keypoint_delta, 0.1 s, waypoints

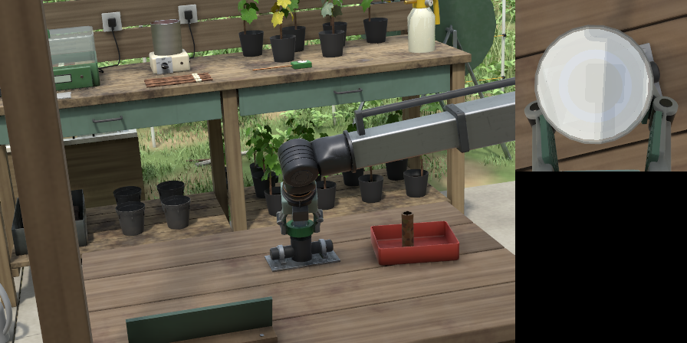R 43 690 1704, 0 81 58, 100 0 0, 57. Base. Camera 770, -2 31 95, 100 7 0

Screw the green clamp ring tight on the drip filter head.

R457502513605498513561498435 B500500500
